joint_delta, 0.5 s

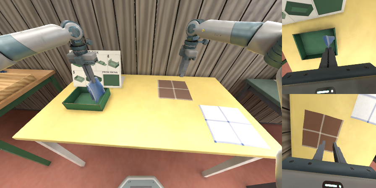R joints 113 33 -109 72 -70 90 -53, 716 -276 183, 1 1 -100, -100 1 -1, 31. L joints 107 46 -92 93 103 -99 44, 626 297 183, 0 0 -100, -7 -100 0, 3. Torso joints 555. Base. Head 0 41. Camera 140 0 507, 75 0 -66, 0 -100 0

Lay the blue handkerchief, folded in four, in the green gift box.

R500500500501500499500500 L453529499517494562486501 B500500500 E499500
